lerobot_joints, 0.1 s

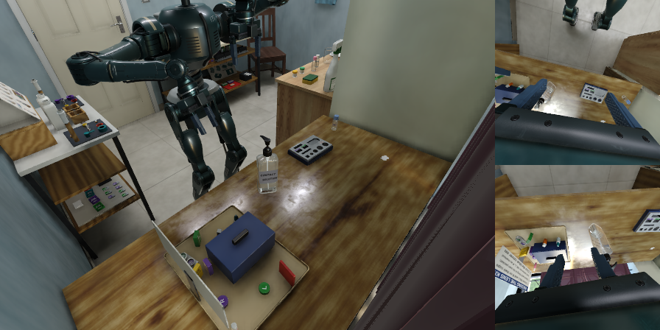R joints 90 70 -92 117 -109 67 -138, 487 -289 285, 46 8 -89, -17 99 0, 50. L joints 115 10 -90 86 114 -96 77, 416 -21 440, 0 0 -100, 0 100 0, 110. Torso joints 454. Base. Camera 1133 -708 744, -56 52 -65, 70 71 -5
{"right_j1.pos": 89.9, "right_j2.pos": 70.0, "right_j3.pos": -91.9, "right_j4.pos": 117.4, "right_j5.pos": -108.9, "right_j6.pos": 66.9, "right_j7.pos": -138.3, "right_grip.pos": 46, "left_j1.pos": 114.9, "left_j2.pos": 10.2, "left_j3.pos": -90.3, "left_j4.pos": 85.8, "left_j5.pos": 114.3, "left_j6.pos": -95.7, "left_j7.pos": 76.8, "left_grip.pos": 100, "t1.pos": 454.1, "forward.pos": 0.0, "left.pos": 0.0, "turn_left.pos": 0.0}

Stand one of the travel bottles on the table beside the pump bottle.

{"right_j1.pos": 89.8, "right_j2.pos": 70.0, "right_j3.pos": -91.9, "right_j4.pos": 117.2, "right_j5.pos": -108.9, "right_j6.pos": 66.8, "right_j7.pos": -138.5, "right_grip.pos": 46, "left_j1.pos": 114.9, "left_j2.pos": 10.0, "left_j3.pos": -90.3, "left_j4.pos": 85.5, "left_j5.pos": 114.2, "left_j6.pos": -95.8, "left_j7.pos": 76.6, "left_grip.pos": 100, "t1.pos": 454.1, "forward.pos": 4.2, "left.pos": -8.8, "turn_left.pos": 0.0}
